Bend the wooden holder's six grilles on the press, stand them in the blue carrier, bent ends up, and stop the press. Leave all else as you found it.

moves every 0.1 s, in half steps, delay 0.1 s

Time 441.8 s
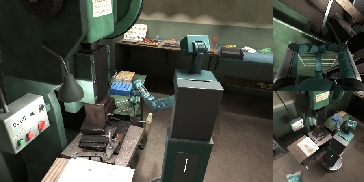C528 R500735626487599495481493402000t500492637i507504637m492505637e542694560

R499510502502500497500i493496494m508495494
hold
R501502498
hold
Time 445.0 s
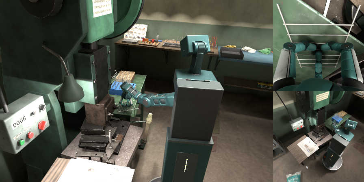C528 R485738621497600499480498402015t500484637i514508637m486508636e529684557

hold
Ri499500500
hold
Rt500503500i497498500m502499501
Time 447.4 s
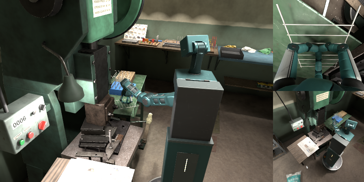C528 R485731621498600499480498402001t500492636i507504637m491505637e529683558

hold
hold
hold
hold
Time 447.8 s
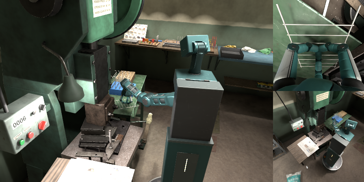C528 R485731621498600499480498402001t500492636i507504637m491505637e529683558

hold
hold
hold
hold
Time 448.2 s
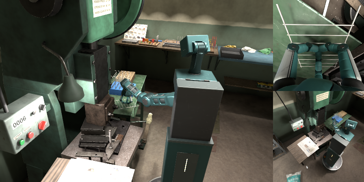C528 R485731621498600499480498402001t500492636i507504637m491505637e529683558

hold
hold
hold
hold
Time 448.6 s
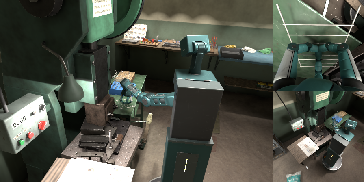C528 R485731621498600499480498402001t500492636i507504637m491505637e529683558

hold
hold
hold
hold
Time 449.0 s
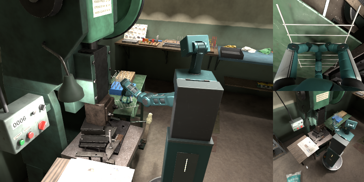C528 R485731621498600499480498402001t500492636i507504637m491505637e529683558

hold
R500492490500498500500
R497486478499492502500
R494476455496484502500
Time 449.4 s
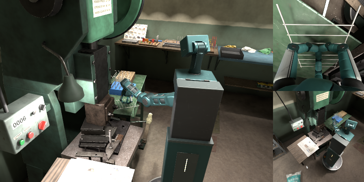C528 R485731620498600499481498402001t500492636i507504637m491505637e529684557

R493466435496478502500
R494462421498474503500
R499466412498472503500
R502470404498470503500
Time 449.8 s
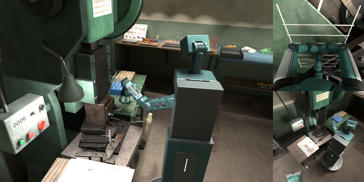C528 R483724607496600497496496400001t500492636i507504637m491505637e530692551

R507476398499468504500
R510484393502466504500
R512490387505464504500
R517496380505462506500
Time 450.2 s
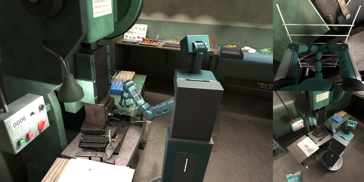C528 R484719586493600496519498402001t500492636i507504637m491505637e533703540

R521498378507462508500
R525502374507462508500
R525504369507460508500
R524506368505458506500
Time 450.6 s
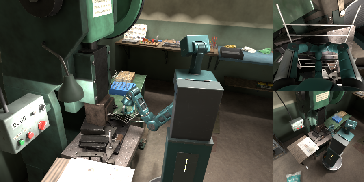C528 R488718559488599500546506411001t500492636i507504637m491505637e539714525

R522506367504458508500
R520508363502458507500
R516510362502456504500
R511508366502456501500
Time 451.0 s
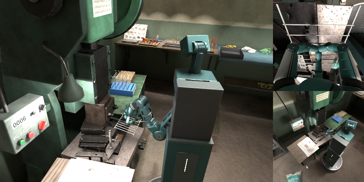C528 R493719530482598500571513430001t500492636i507504637m491505637e548722511

R504502371503456500500
R495488379503460502500
R485472389502464507500
R473448402502468514500
